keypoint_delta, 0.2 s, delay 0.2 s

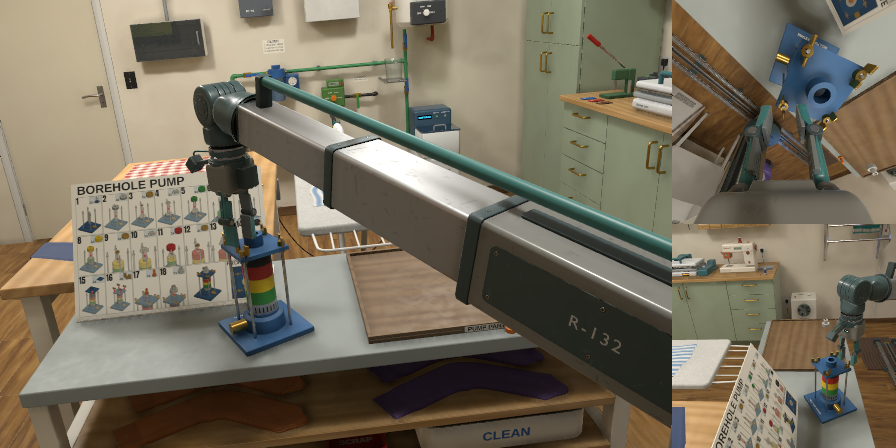R -198 356 950, 0 100 0, 56 0 83, 31. Camera 581, -3 35 94, 100 8 0

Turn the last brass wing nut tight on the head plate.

R500500500551500496448500503
